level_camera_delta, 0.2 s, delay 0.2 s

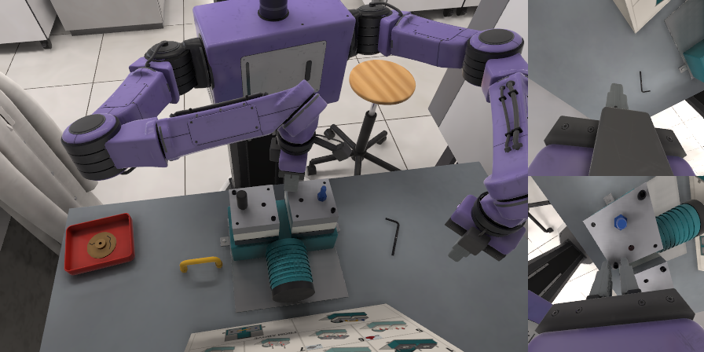R 55 632 440, 0 100 0, -16 0 -99, 19. L 353 626 275, 0 100 -1, -72 0 70, 0. Base. Camera 807, -1 81 58, 100 1 0

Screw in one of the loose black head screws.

R500503500500500500500 L500500500 B500500500
